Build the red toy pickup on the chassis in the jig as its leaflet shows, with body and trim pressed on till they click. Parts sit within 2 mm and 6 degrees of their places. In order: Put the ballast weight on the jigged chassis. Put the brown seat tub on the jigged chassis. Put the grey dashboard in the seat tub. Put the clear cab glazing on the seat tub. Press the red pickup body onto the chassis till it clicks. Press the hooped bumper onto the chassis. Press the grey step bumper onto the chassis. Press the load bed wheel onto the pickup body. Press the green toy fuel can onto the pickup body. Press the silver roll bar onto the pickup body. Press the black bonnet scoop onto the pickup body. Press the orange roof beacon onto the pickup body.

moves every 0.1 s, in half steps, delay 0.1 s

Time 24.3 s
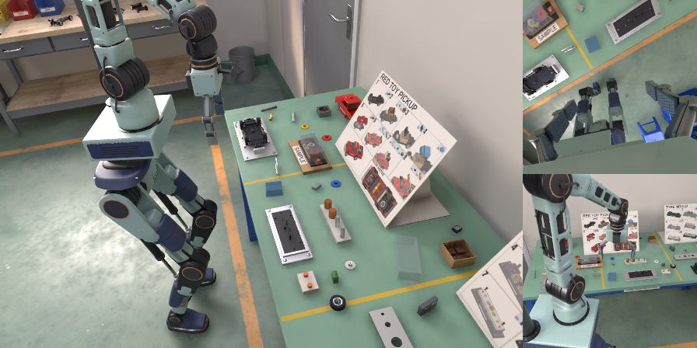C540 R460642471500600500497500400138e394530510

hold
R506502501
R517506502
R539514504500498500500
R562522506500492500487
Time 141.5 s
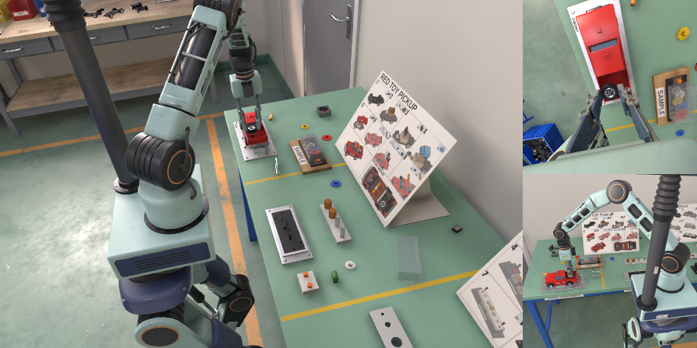C540 R475684540500600499598500521035e473563469

R500508503
R501510502
R500510500
R500510500
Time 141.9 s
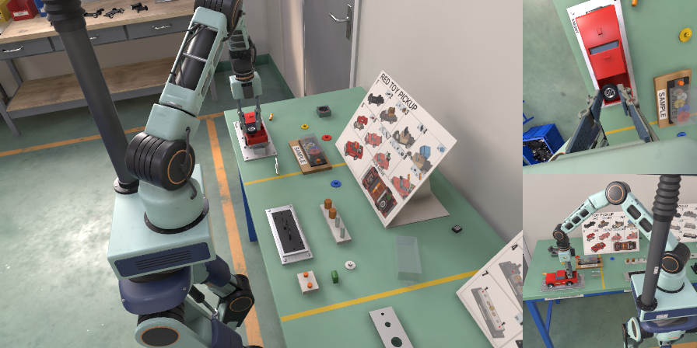C540 R475686541500600499598500521035e473565470

R500512500
R500512500
R500510500
R500514500
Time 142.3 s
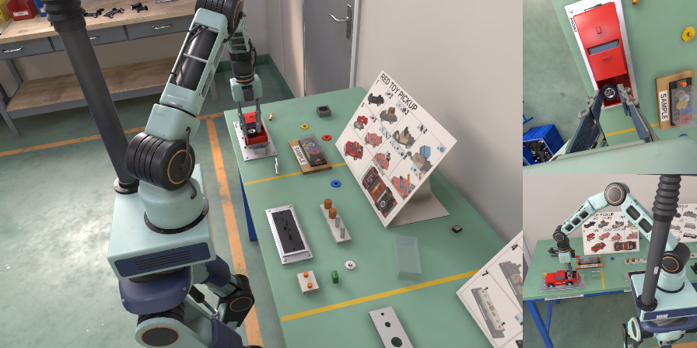C540 R475688541500600499598500521035e473566471

R500518500
R500522500
R500528500
R501502502
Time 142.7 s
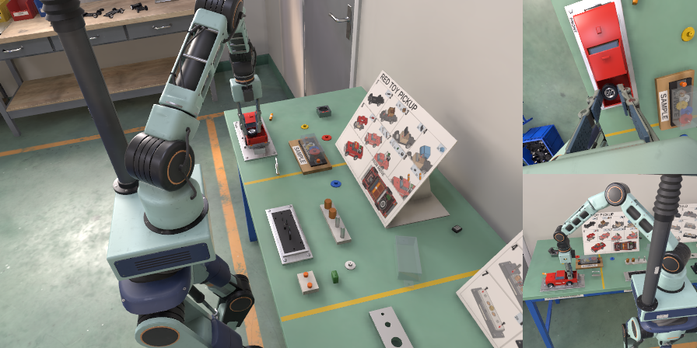C540 R475688541501600499598500521035e473566471

hold
hold
hold
hold
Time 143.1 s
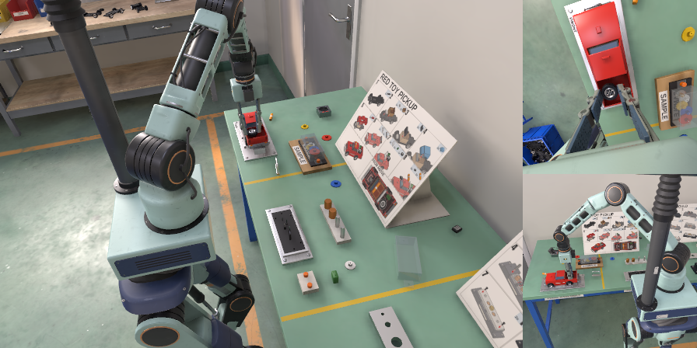C540 R475688541500600499598500521035e473566471

hold
R500502500500500500510
R500502500500500500509
hold
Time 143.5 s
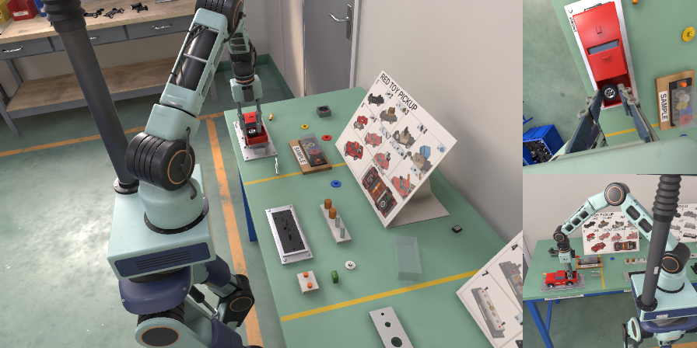C540 R475688541501600499598500521042e473566471

hold
hold
hold
R499488498
R500474497
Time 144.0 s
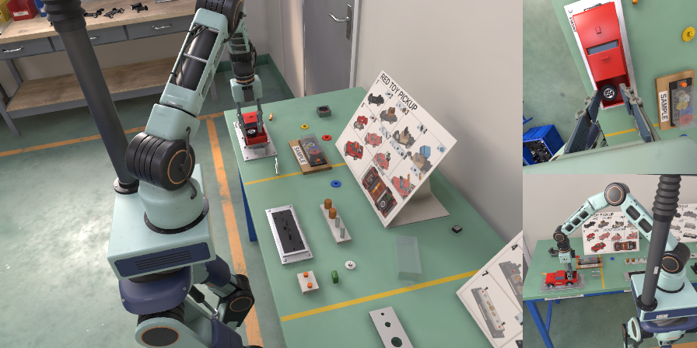C540 R475688541500600499598500521044e473566471

R504456486
R512446470500502500500
R524456434500506500500
R534478403498512501500
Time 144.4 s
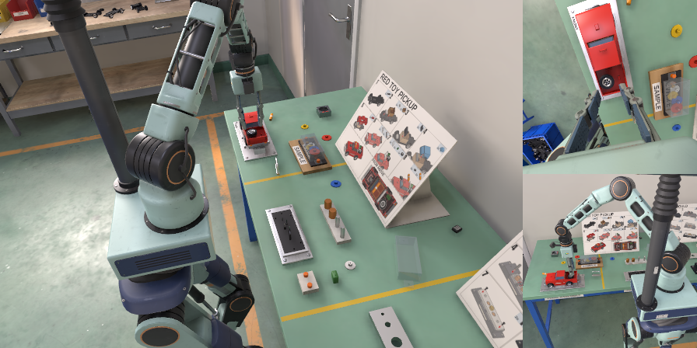C540 R477678536501600499598499520044e472560466

R540494387498520501500
R540502385498526501500
R540506385498534501497
R542506383500542500500
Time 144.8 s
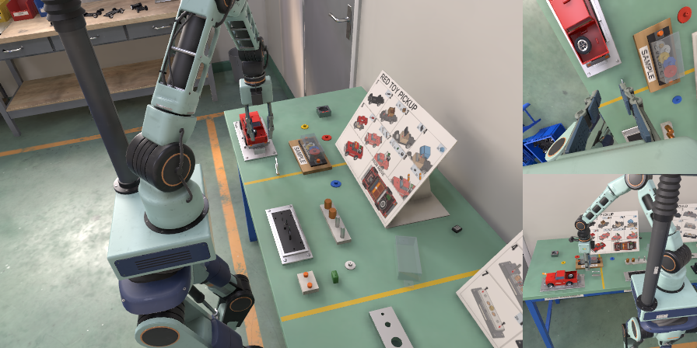C540 R486677512500600499600500503044e473549450

R542506383500546500500
R540504385498548501500
R540504385498548501500
R540506385498546501500
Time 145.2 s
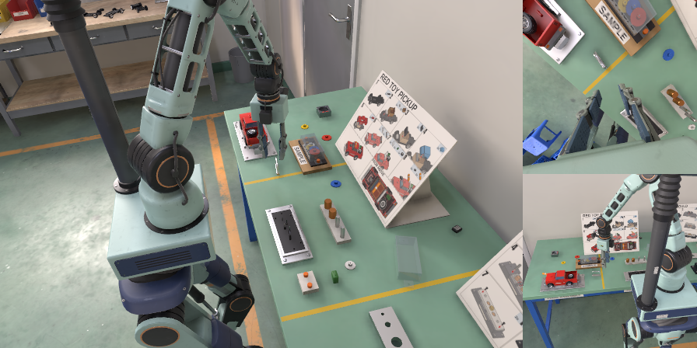C540 R496678486499600500595500468041e471541437

R540506385498548501500
R540506385499548498497
R540506385499548498500
R539506383497548500500
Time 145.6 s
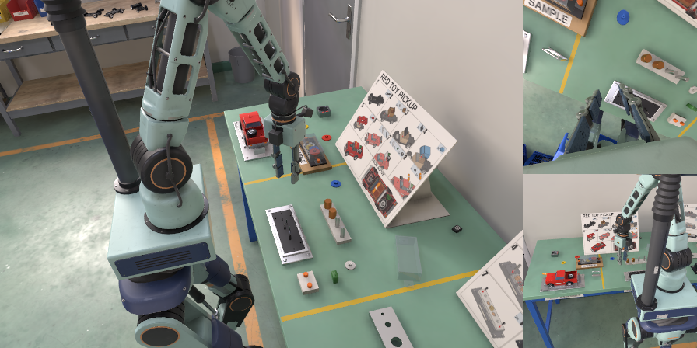C540 R505680461499600500577501436038e470538426

R540504385497546500500
R540504385499546498500
R541506386499546498500
R540506385497546500500
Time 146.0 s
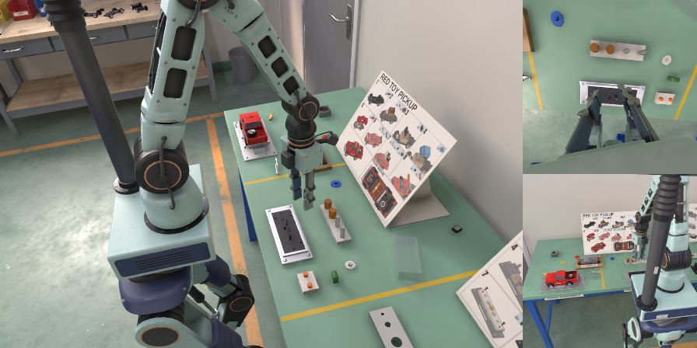C540 R515681435500600501549501413038e471537418

R540506385498540501500
R540506385499534498500
R541512386499526498500
R539518393497518500500
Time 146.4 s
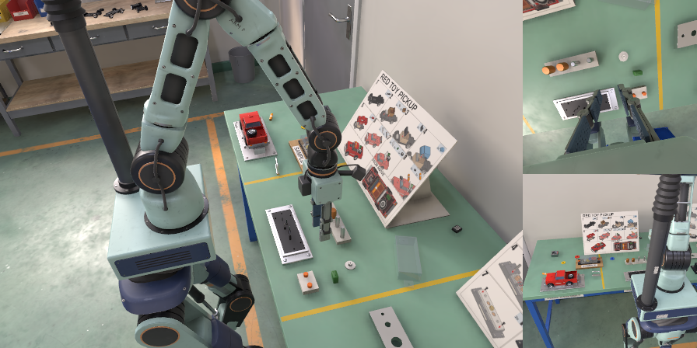C540 R525682410500600501522501402038e476538409

R530534416497510500500
R520544442
R510540471
R504530492
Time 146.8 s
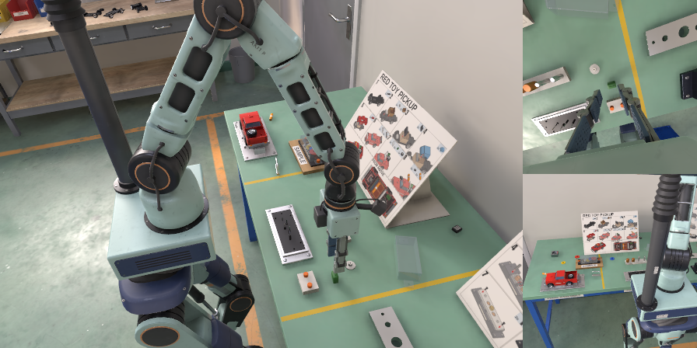C540 R531691393499600501516501401038e488545400

R500516503
R500504503
hold
hold
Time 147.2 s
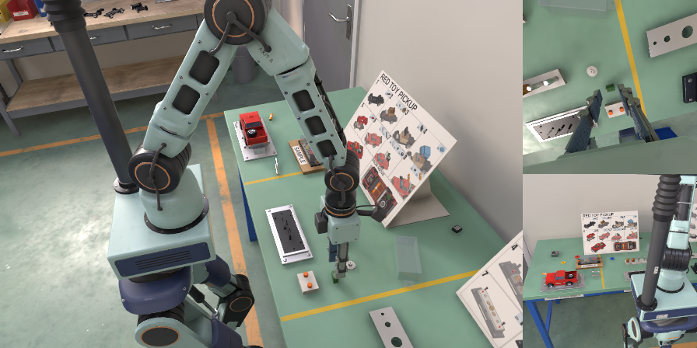C540 R531693393500600500516500401038e490546401

hold
R500508500
R499518498500502500500
R497530500
R497538500500502500500
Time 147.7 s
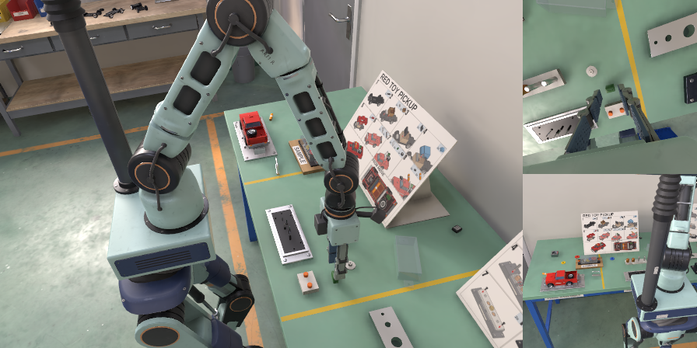C540 R531695393500600500515500401038e491547400

R497532500500502500500
R500520500
R500510500
hold
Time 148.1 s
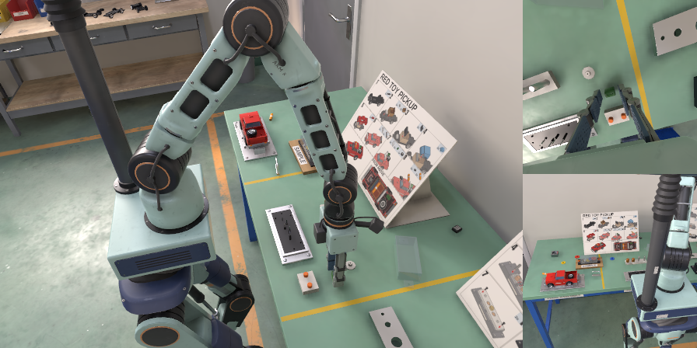C540 R530702393500600500514500401038e497551400

hold
R500500500500500500462
hold
hold
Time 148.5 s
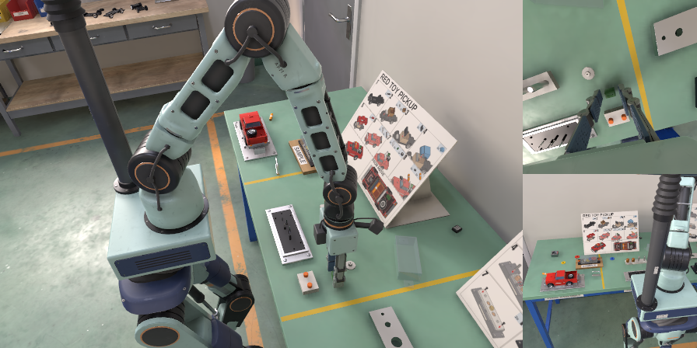C540 R530702393500600500514500401034e497551399

hold
hold
hold
hold
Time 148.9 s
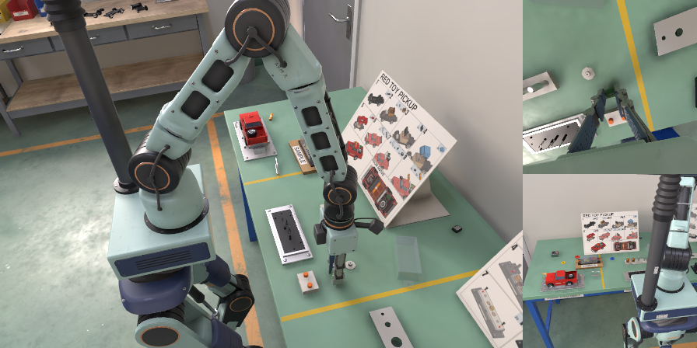C540 R530702393500600500514500401021e497551399

hold
R500488500
R500472500
R498448504
R496430511
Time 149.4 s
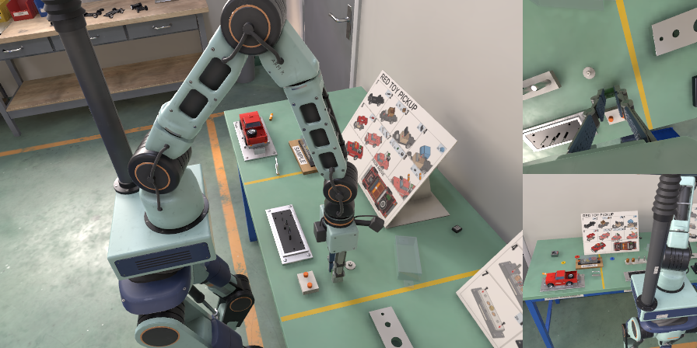C540 R530699393500600500514500401021e494549400

R487424541
R480430576
R471450601
R467470615
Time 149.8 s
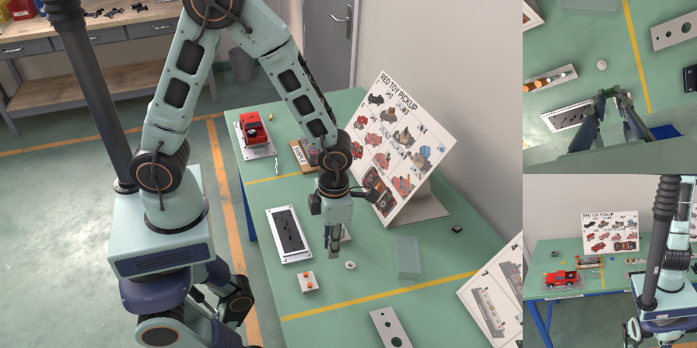C540 R528683402500600500514500401021e480540406

R465484619501498502500
R465490619
R467494620503498500500
R467494620503496500500
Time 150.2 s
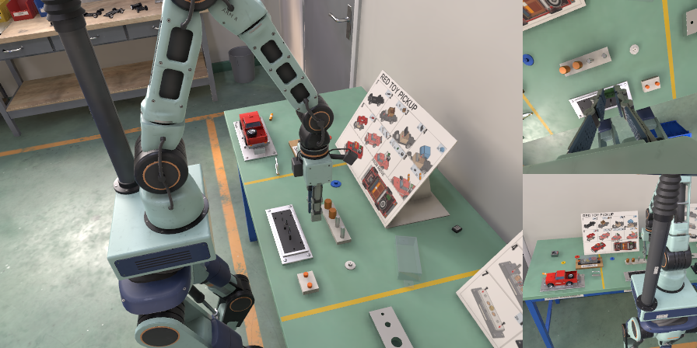C540 R519678428500600499515499401021e471536416

R465494619
R467496620
R465496619503498500500
R465494619
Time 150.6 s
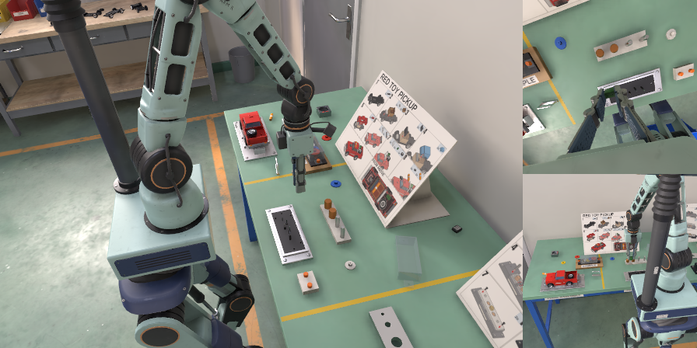C540 R510677457500600499516499401021e467537427

R467494620503496500500
R468496619
R467496617500498500500
R465494619500498500500
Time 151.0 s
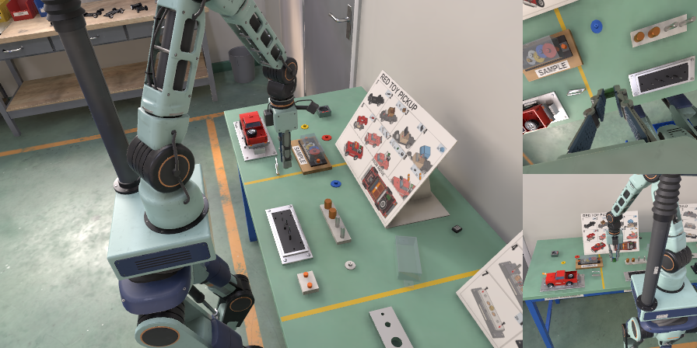C540 R503676480500600500519500402021e467539436

R467494620
R467494620503498500500
R465494619503496500500
R465494619
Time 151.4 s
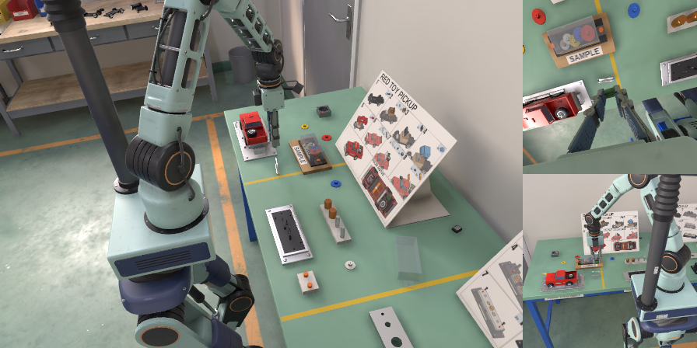C540 R493674510499600499520499402021e466547452

R467498620
R467506612
R474524591
R482540564
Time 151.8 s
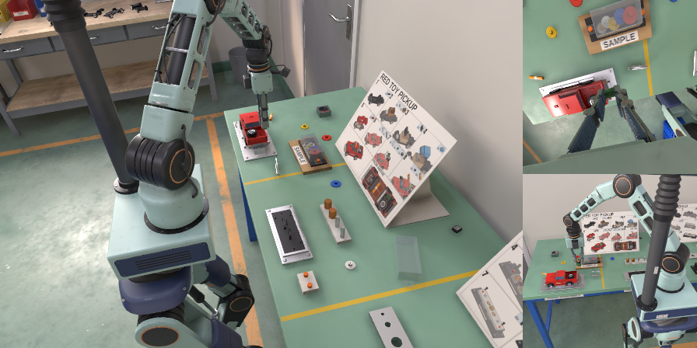C540 R486674532499600499521499402021e465554463

R493538532
R499528508
R502514499
R500506497502498499500
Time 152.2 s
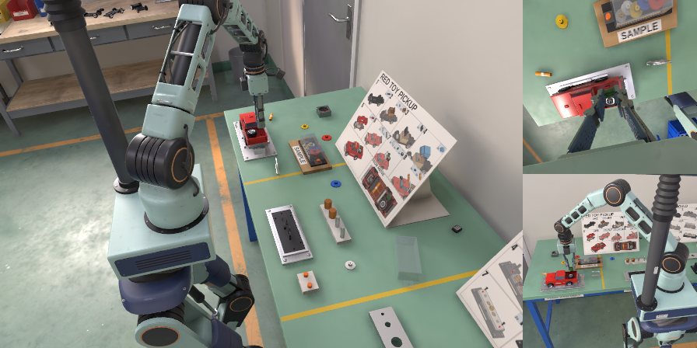C540 R483682541499600500521500402021e465562471

hold
hold
R502500499
hold
hold
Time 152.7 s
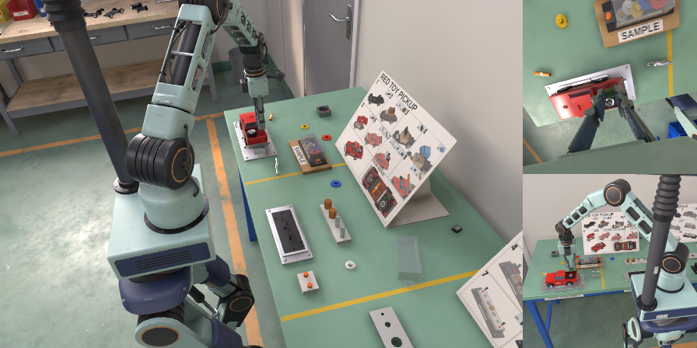C540 R483682540500600500522500402021e465561471

hold
R501502502
R500506503
R498510504500502500500
R498510504
R499510506
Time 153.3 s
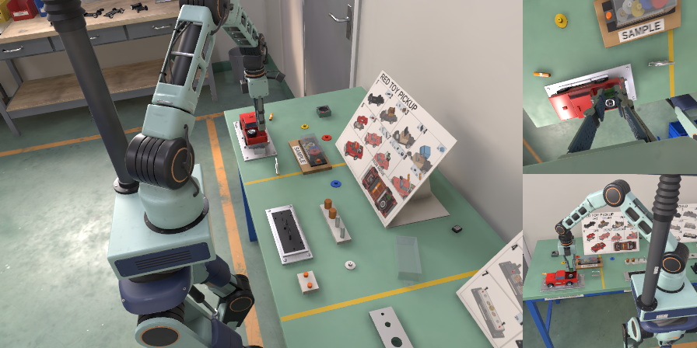C540 R483684541500600500521500402021e465562472

R499510506
R498510504
R498510504500502500500
R500510503
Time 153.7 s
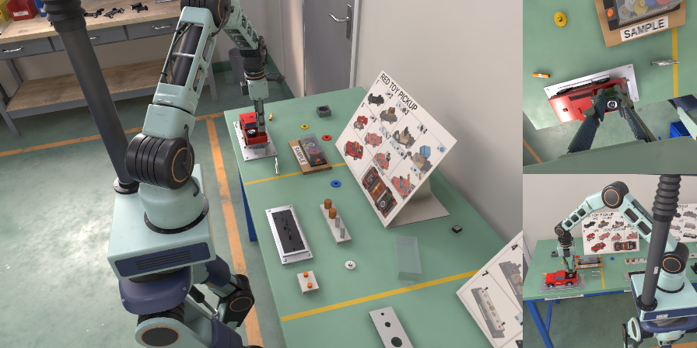C540 R483686542500600500521500402021e466564473

R498510501
R500510500
R500510500
R500510500
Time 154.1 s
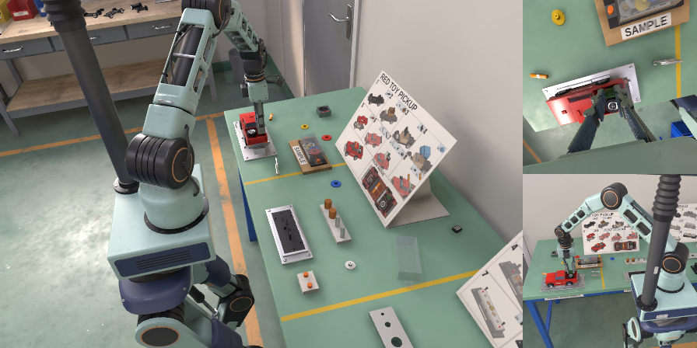C540 R483688542499600500520500402021e466565474

R500514500
R500512500
R500516500
R500522500
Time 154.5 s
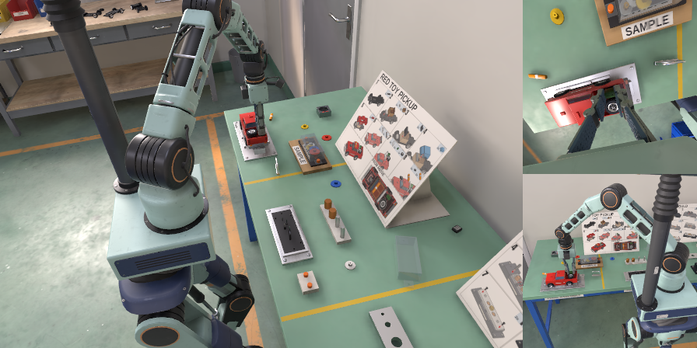C540 R483689542499600500520501402021e466566475

R500526500
R501502502
hold
hold
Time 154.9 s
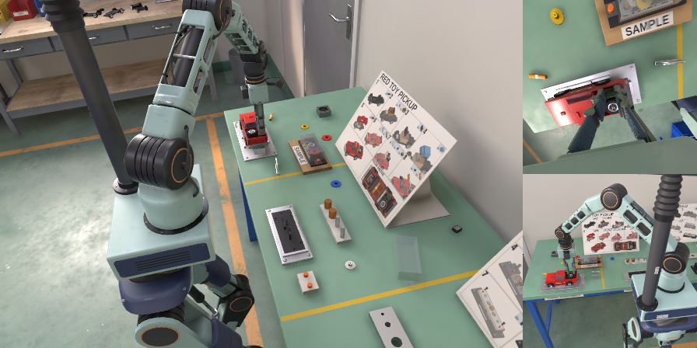C540 R483689542499600500520500402021e466566475

hold
hold
hold
R500504500500500500510
R499502498500500500507
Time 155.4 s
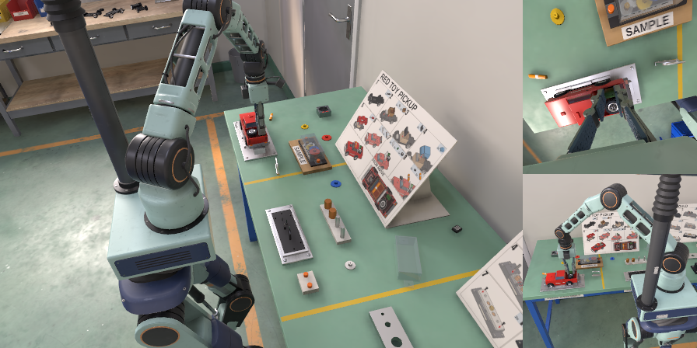C540 R483689543499600500520500402021e466566475

hold
hold
hold
hold
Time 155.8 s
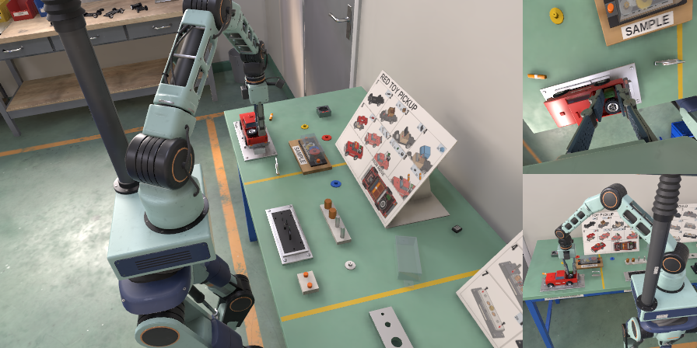C540 R483690542499600500520500402028e466566475

R500490500
R500476500
R502458496
R506444485
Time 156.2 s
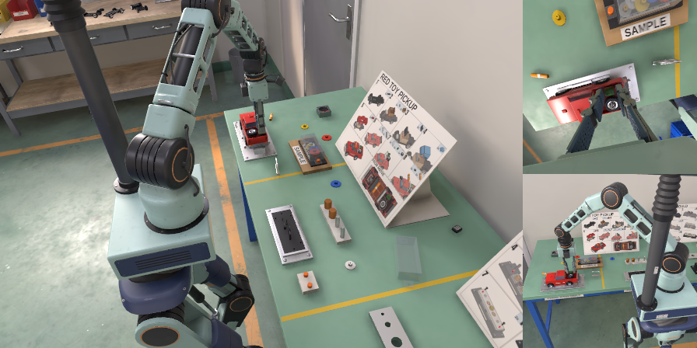C540 R483686542499600500520500402028e466565474

R516448450500504500500
R525464417499508498525
R533482398497510500500
R534498393498512501540
